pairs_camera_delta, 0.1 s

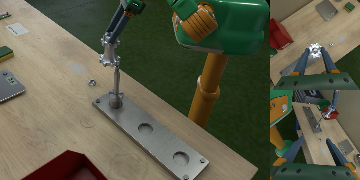R -36 -397 1054, -1 98 -18, -90 -9 -43, 80. L -73 -168 796, -52 71 48, -23 -66 71, 41. Camera 1628, 8 -74 -66

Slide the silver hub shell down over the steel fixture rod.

R: position x=+0 y=+0 z=+0 rotation rx=+0.0 ry=+0.0 rz=+0.2 | L: position x=+24 y=+0 z=+4 rotation rx=+0.5 ry=-0.5 rz=-1.6 grip=-10
